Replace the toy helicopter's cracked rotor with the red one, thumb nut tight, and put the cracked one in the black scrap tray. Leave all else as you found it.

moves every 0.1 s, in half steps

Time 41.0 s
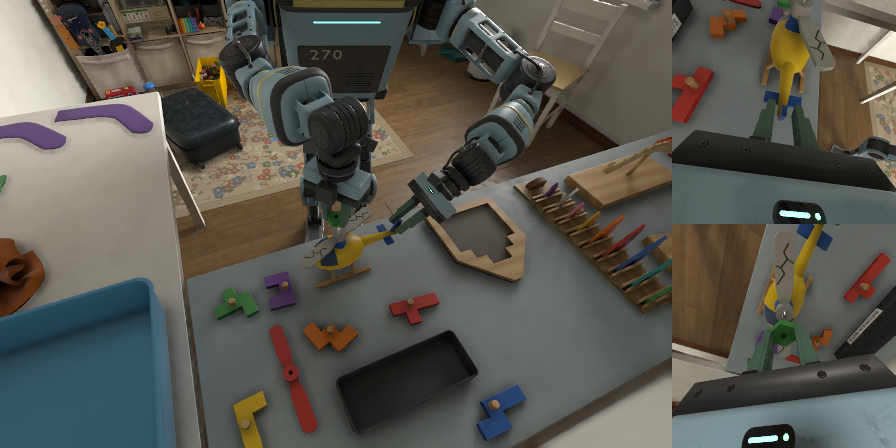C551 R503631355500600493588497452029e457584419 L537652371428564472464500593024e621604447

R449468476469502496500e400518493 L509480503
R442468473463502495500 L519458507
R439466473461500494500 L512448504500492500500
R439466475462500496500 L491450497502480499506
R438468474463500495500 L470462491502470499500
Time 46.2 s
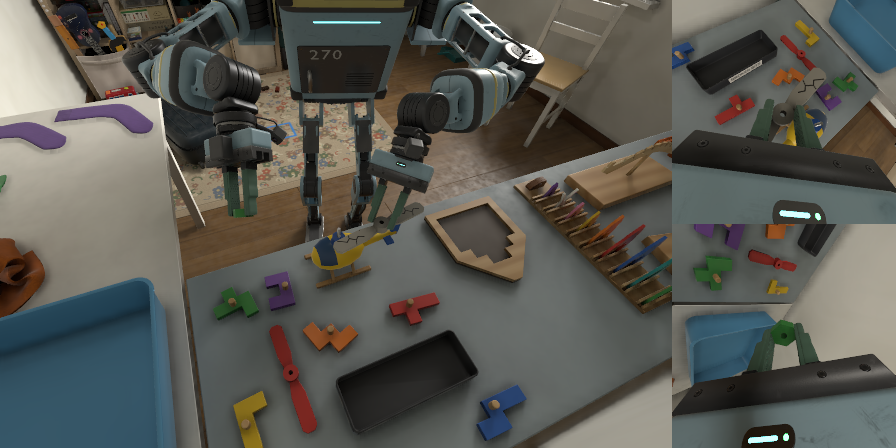C551 R465609339510564424585455473029e403591430 L526623348466570438412500548029e603590433

L575500475500532500500
L557502482501524497500
L540500488499516498500
L518500495
L506500498500504500500
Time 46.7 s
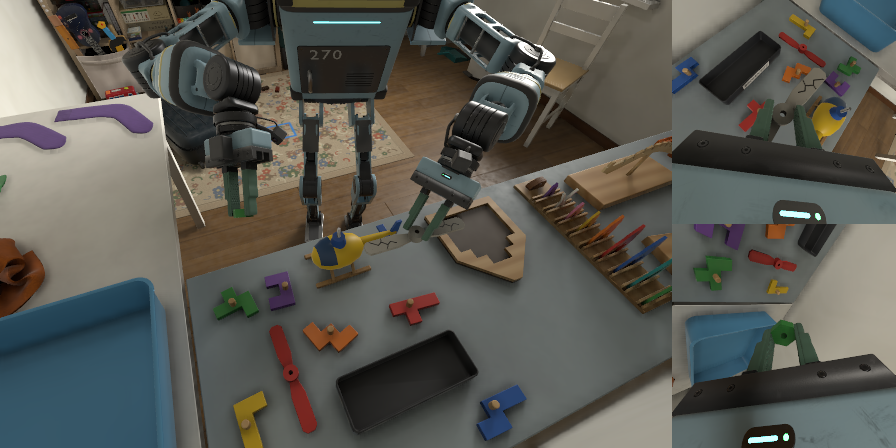C551 R465609339510564424585455473029e403591430 L540623343454570445423500564029e609591436

hold
hold
hold
B507498501
B519494503
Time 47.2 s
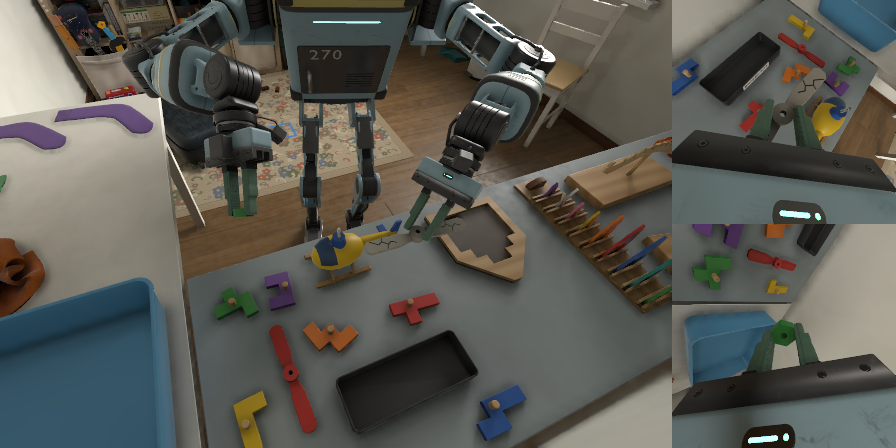C551 R466608338510564424585455473029e402591429 L540622342454570445424500564029e609591435

B532490505
B543487507
B552484508
B558482509
R499502498 B560482509
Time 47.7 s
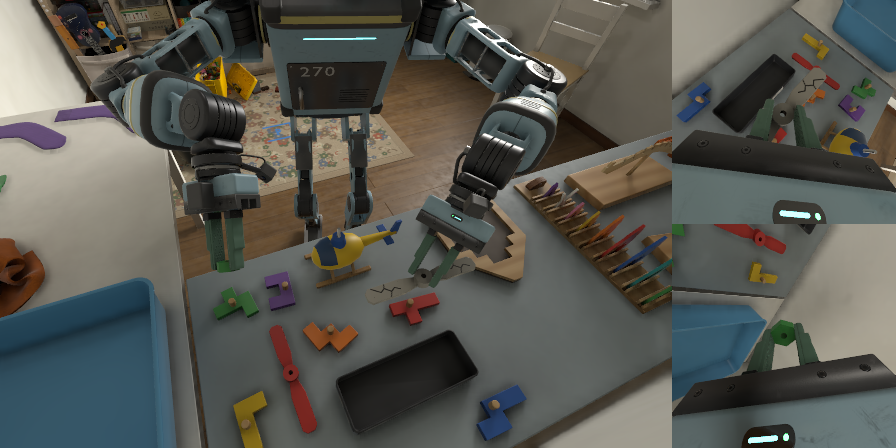C551 R464609310512564424586455475029e399591402 L538623316456570444422500562029e606591414

B559482509
B555484508
B548486507
L499498503 B538488506
B526492505
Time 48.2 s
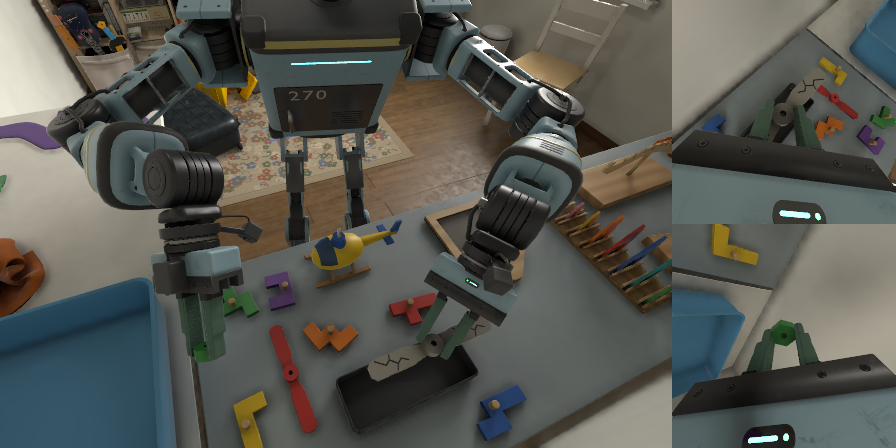C551 R464610282514565425586455477029e396591371 L538624290457570443420500560029e602591388

B513496502
hold
hold
hold
hold
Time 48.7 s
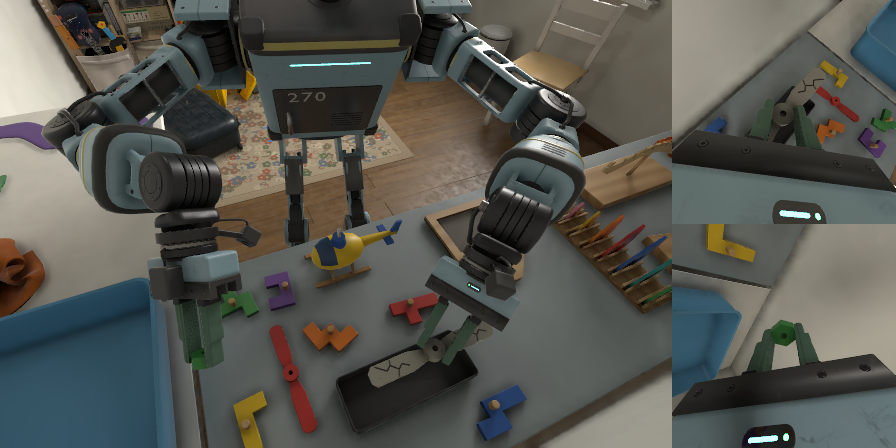C551 R464609281514564425586455478029e396591367 L538623289457570443420500560029e602591385

hold
hold
hold
L500524500
L501552497
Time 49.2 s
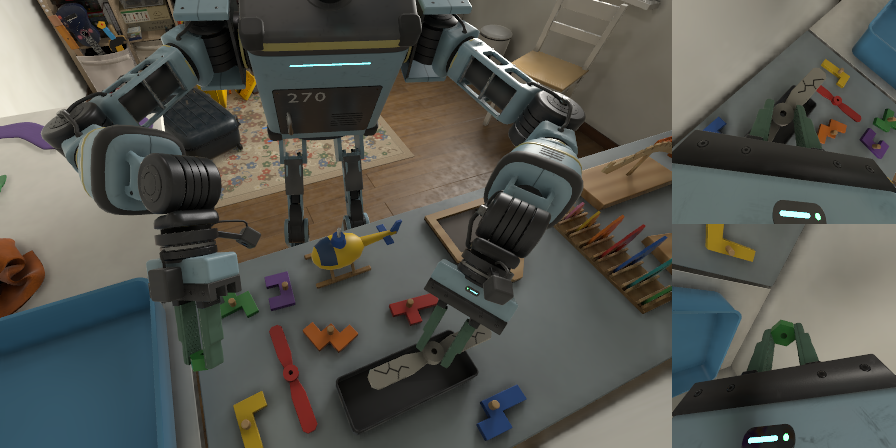C551 R464609281514564425586455478029e396591367 L538627289457570443420500560029e602592385

L500578496
L500588496
L501594497
L501586497
L501566497502500499500
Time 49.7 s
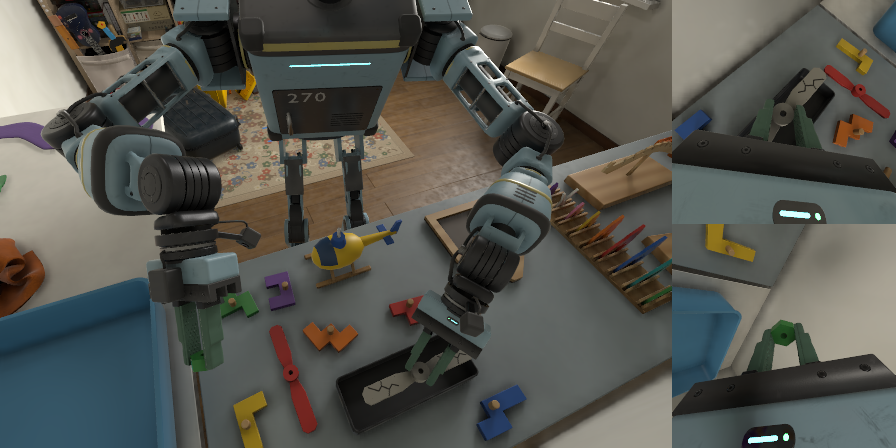C551 R464609281514564425586455478029e396591367 L538649287457570443420500560029e599603386

L499542498
L500520500
hold
hold
hold
L492516505500498500500
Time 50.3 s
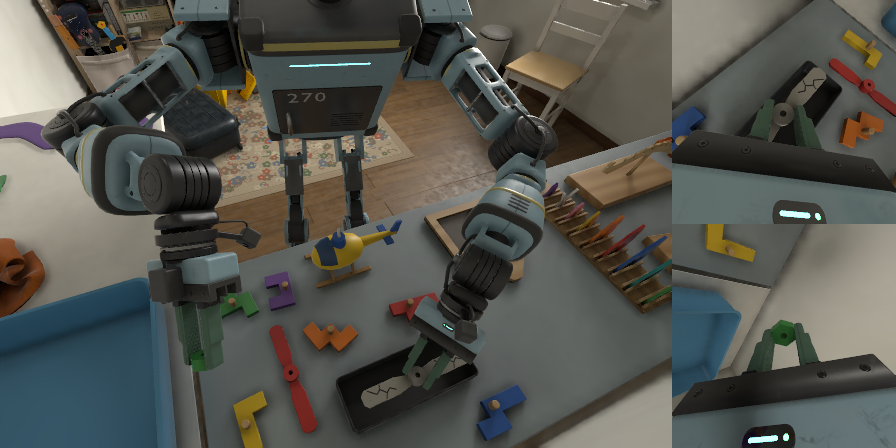C551 R464609281514564425586455478029e396591367 L538653287458571444420500560029e597606386

L485534510
L485548510
L491550504
L497544502
L500534500
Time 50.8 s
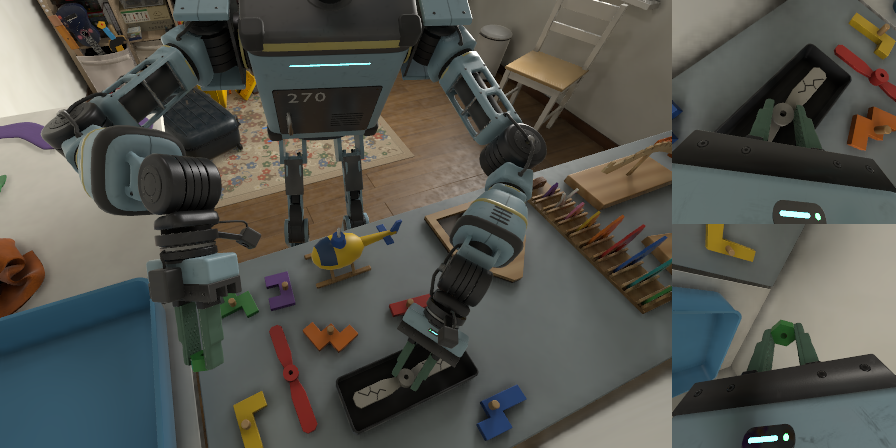C551 R464609281514564425586455478029e396591367 L535665289458571443419500559029e594611387

L500526500
L498522501
L498512501
L501510502
hold
hold
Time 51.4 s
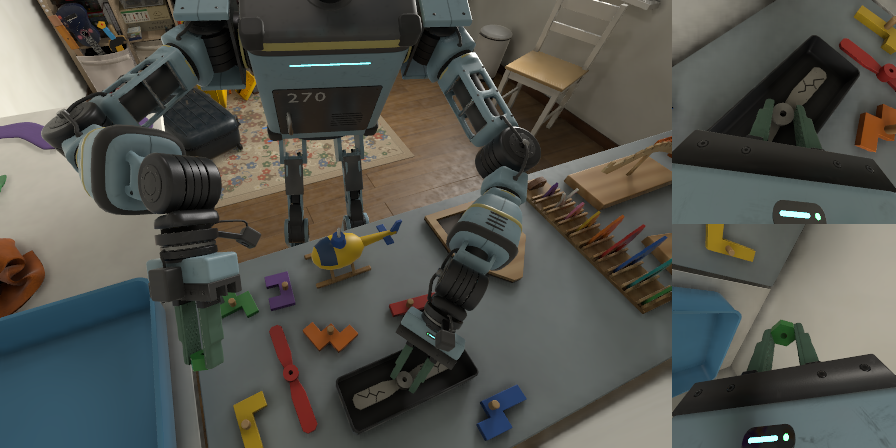C551 R464609281514564425586455478029e396591367 L535668289458570443419500559029e593613387

L501504502
L501500502502500499515
hold
L500498500
hold
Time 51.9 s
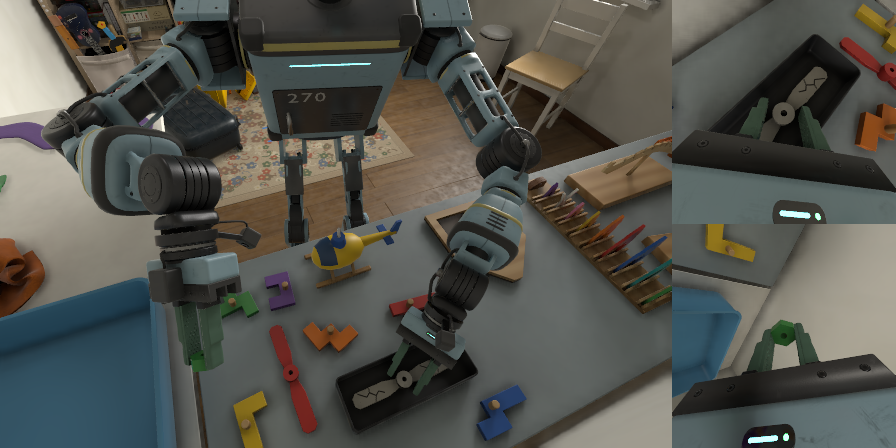C551 R464609281514564425586455478029e396591367 L535668289458571443419500559044e593613387

L500494500
L501474502
L500450504e521470499
L484434508
L460434512500502500503
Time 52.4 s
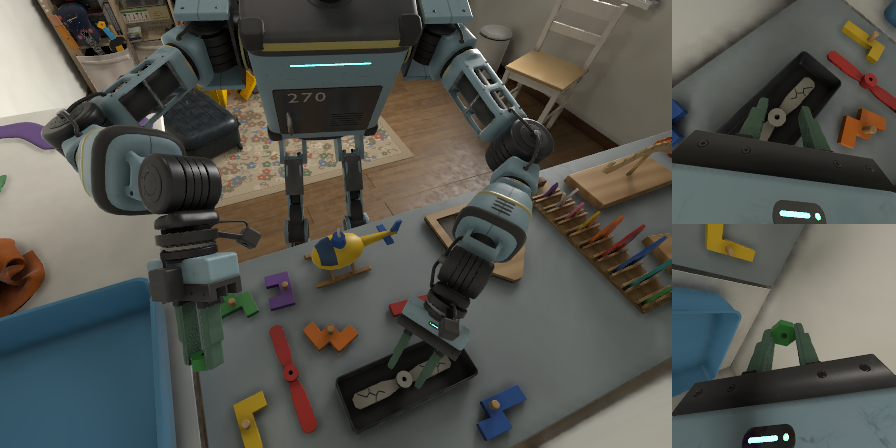C551 R464609281514564425586455478029e396591367 L533657290458571443419500559044e596608386

L427458512500504500500
L403488513500506500500
L394506514500506500500
L393508512500504500500
L393508512500504500500
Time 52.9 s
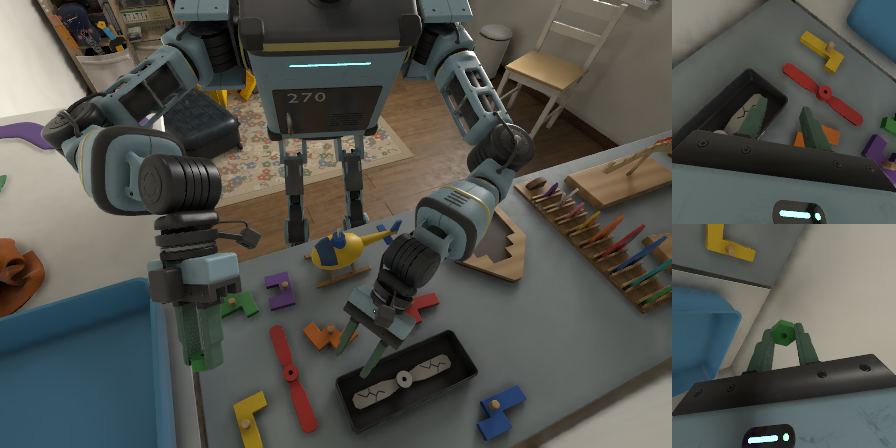C551 R464609281514564425586455478029e396591367 L507654294456571445422500563047e585607381

L394508514500506500503e430502481
L401508512500506500500e433498484
L411506510
L433506507500504500500
L456502505
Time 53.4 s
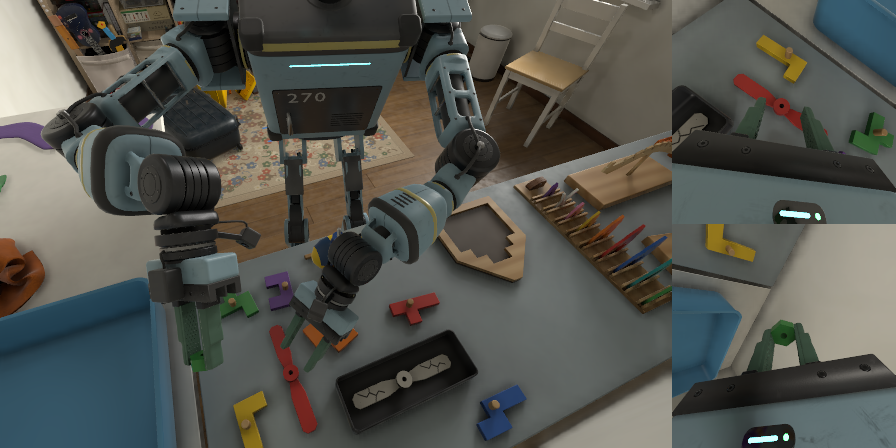C551 R464609281514564425586455478029e396591367 L484656297453571447425500566050e567608377

L478500502
hold
hold
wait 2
L501520490
L499538479500500500497
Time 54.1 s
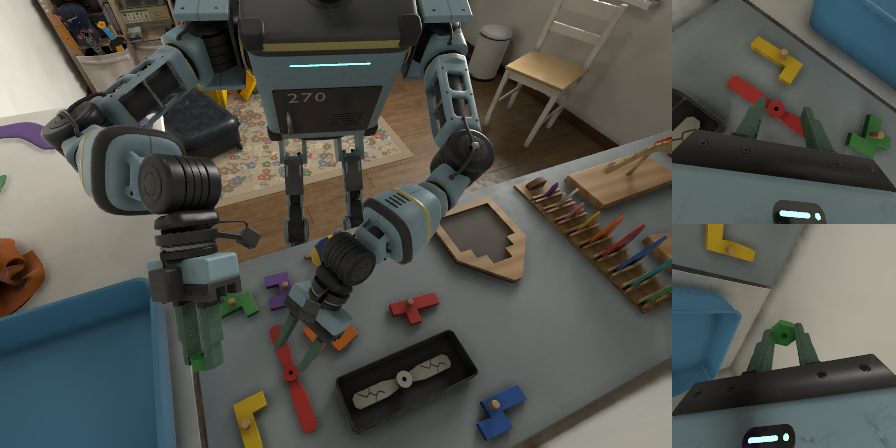C551 R464609281514564425586455478029e396591367 L482658296453571447425500566050e564608377

L496544479
L495540484498500501497
L495536489
L495530492
L495516496
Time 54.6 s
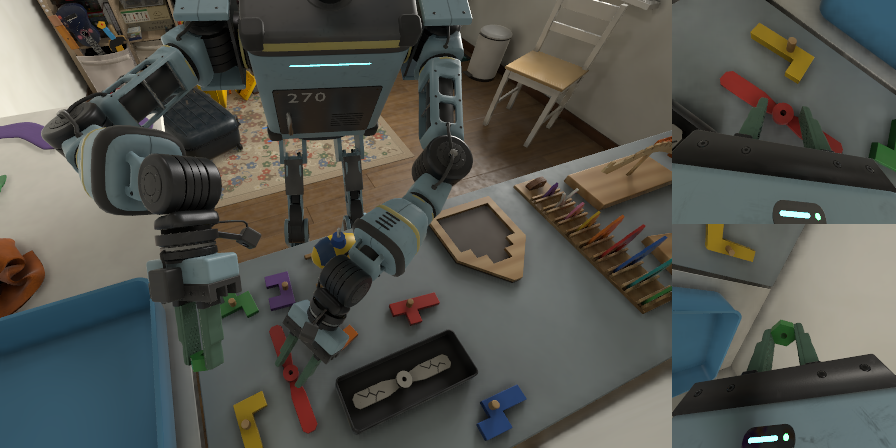C551 R464609281514564425586455478029e396591367 L481668292453570447425500566045e555613379

hold
hold
L500500500501500497472
hold
L500500500500500500500
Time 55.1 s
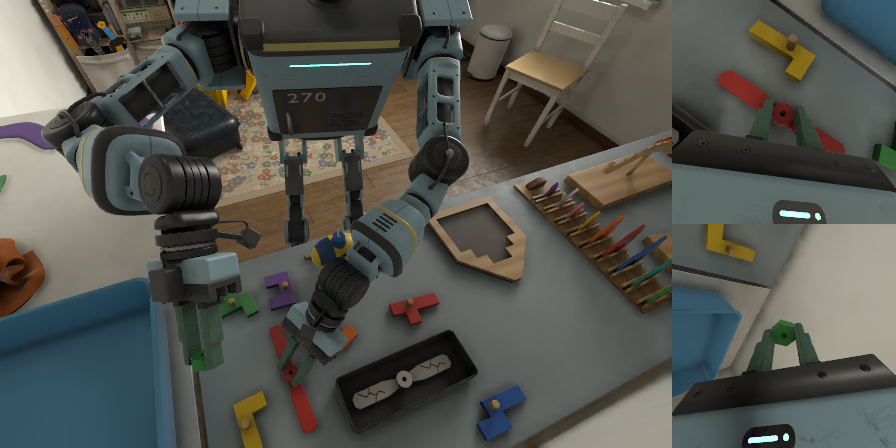C551 R464609281514564425586455478029e396591367 L480669292453571447425500566029e554613379

hold
hold
hold
L500474500
L500446500
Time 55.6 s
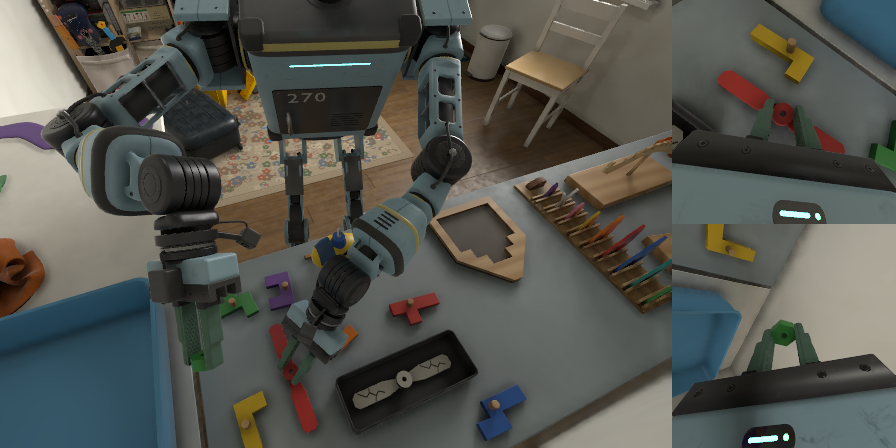C551 R464609280514564425586455478029e396591367 L481665292453571447425500566029e556612378

L500418504
L501406516
L502400529
L504408543
L507428567500504500500
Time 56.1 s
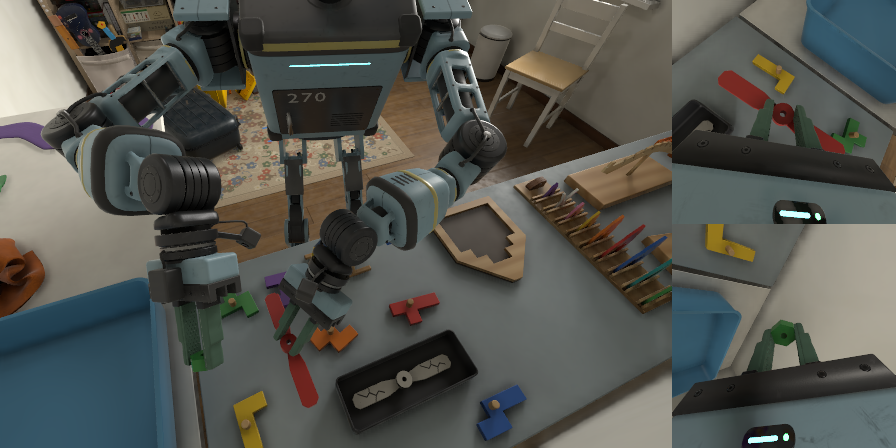C551 R464609281514564425586455478029e396591367 L482641300453571447425501566029e567602376

L507448588501508502500e568478506
L509468602501512502500
L509480606500512500500
L509490609502512499500
L509492609503512501500
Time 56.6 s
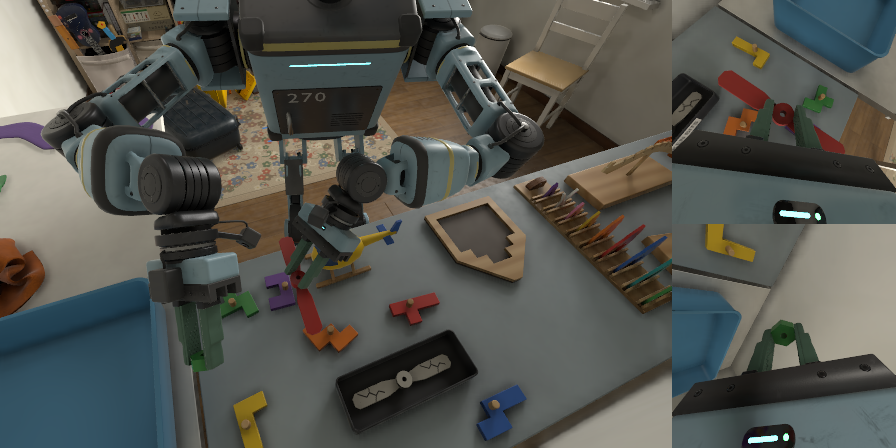C551 R464609281514564425586455478029e396591367 L485634327448571451432501573029e584600379

L509494609503514501500e545502518
L510494611501514502500e542498518
L510492611500512500500
L509494609502512499500
L507494603502512499500
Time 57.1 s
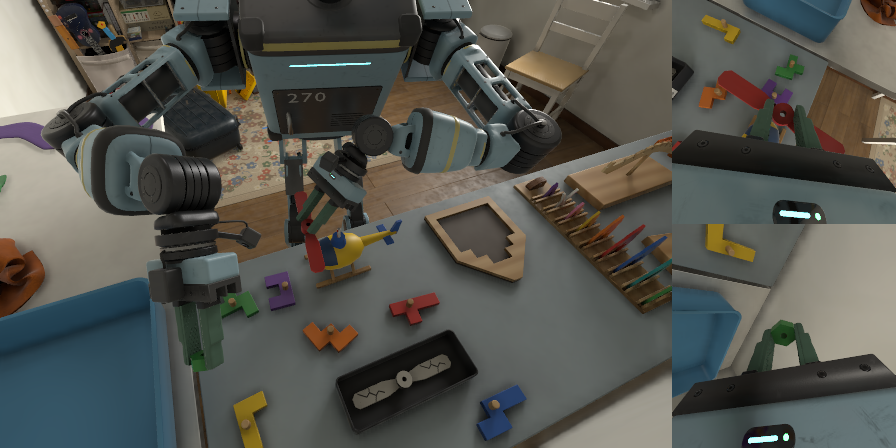C551 R464609281514564425586455478029e396591367 L488631356443571458441501580029e595600383

L508496593503510501500e517504511
L505496571501508502500e512500507
L503498548500506500500
L502500525
hold
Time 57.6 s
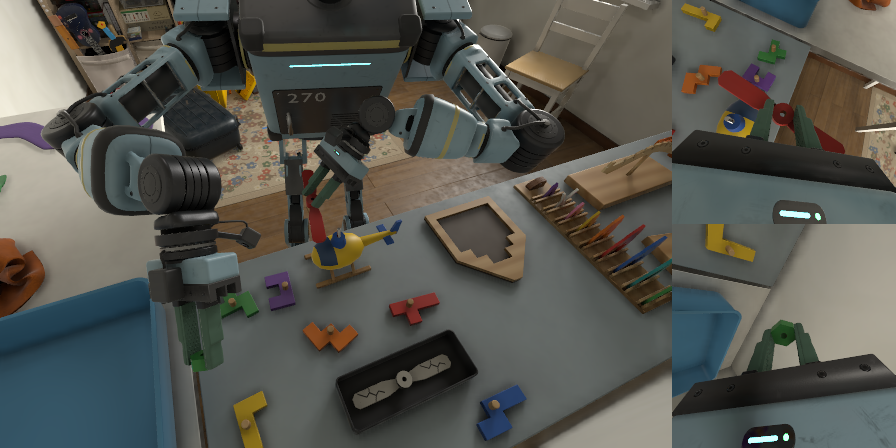C551 R464609281514564425586455478029e396591367 L489630370441570461445500583029e598601385

L500500500
hold
L502500496
L515500483
L533500469
L543502460
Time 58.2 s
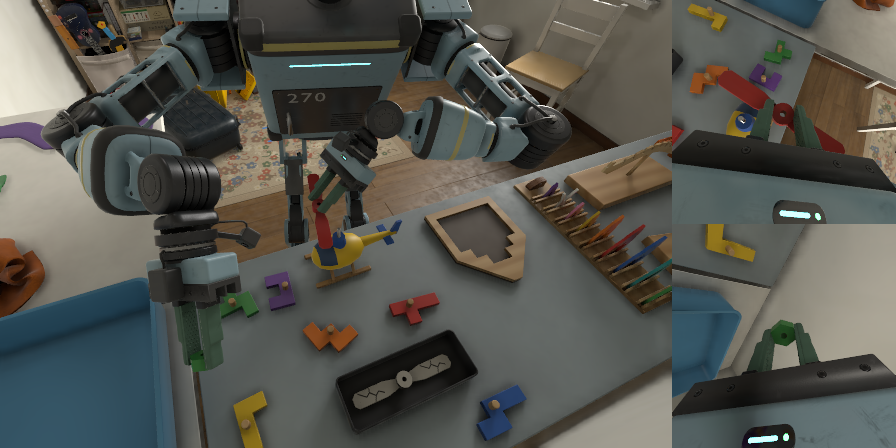C551 R464609281514564425586455478029e396591367 L492631367441571461445500583029e602601387

L544502457
L542502458
L539502461e533486522
L528508473e519490514
L513516487
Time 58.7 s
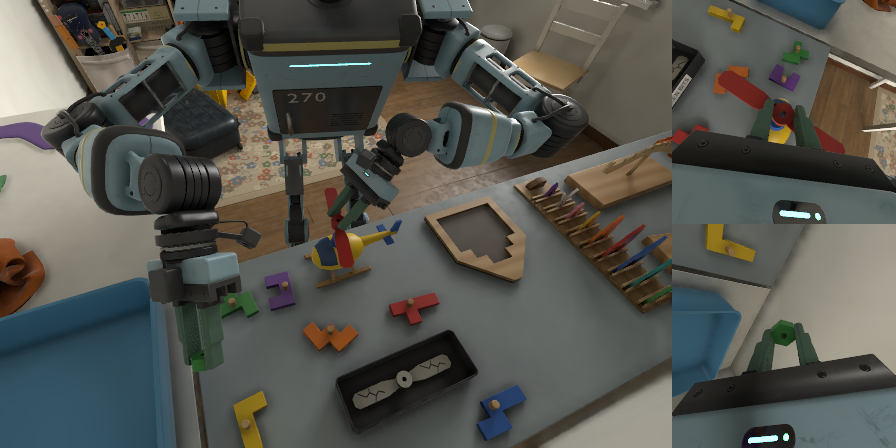C551 R464609281514564425586455478029e396591367 L503632356441570461445500584029e611598393

L505522497
L502520499
L500512500
hold
hold
hold
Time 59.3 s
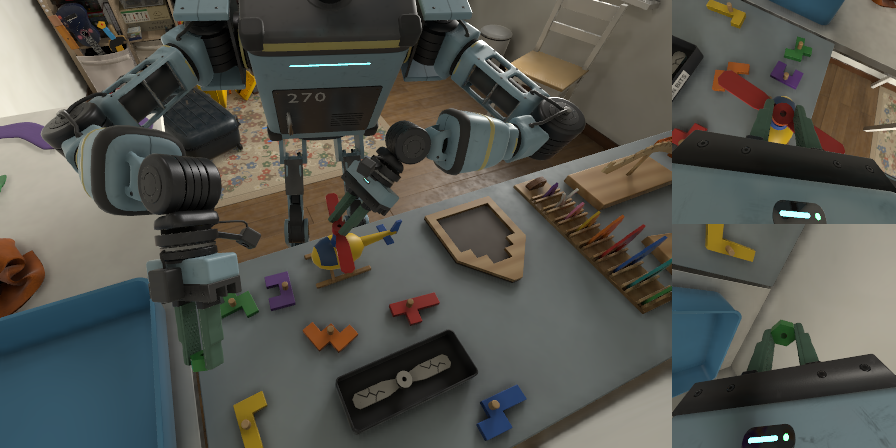C551 R464609281514564425586455478029e396591367 L503635356441570461445500583029e611600394

L500512500
L500522500
L500528500
L500524500
L501514502
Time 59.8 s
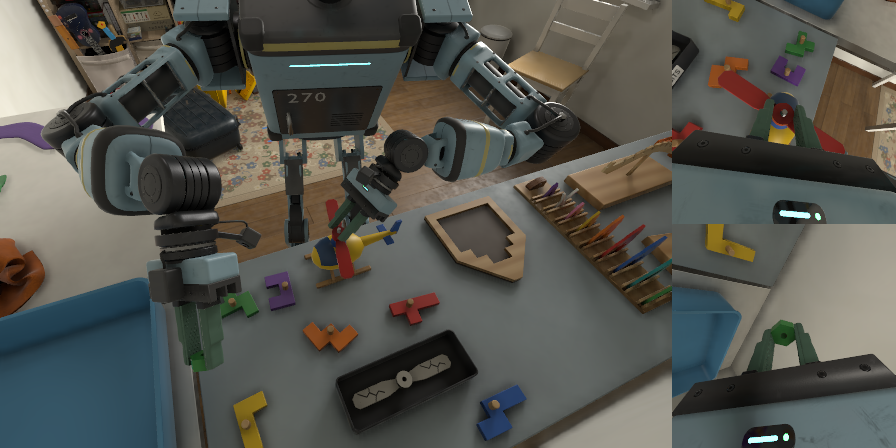C551 R464609281514564425586455478029e396591367 L503641356441570461445500583029e611603395

hold
L500502500
hold
L500502500502500499517
hold
L499500498500500500500
